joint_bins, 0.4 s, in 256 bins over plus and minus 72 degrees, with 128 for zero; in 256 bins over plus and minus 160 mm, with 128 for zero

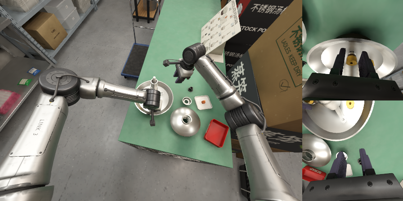R joints 62 20 -53 73 66 -99 -60, 621 -124 188, -4 19 -98, 98 20 0, 33. L joints 83 16 -113 101 67 -66 85, 477 9 91, 19 -3 -98, 13 99 0, 33. Torso joints 468. Base. Camera 221 4 715, 43 3 -90, 6 -100 0

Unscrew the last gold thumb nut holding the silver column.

128 128 128 128 128 128 128 90 132 133 123 126 141 146 42 90 128 128 128 128
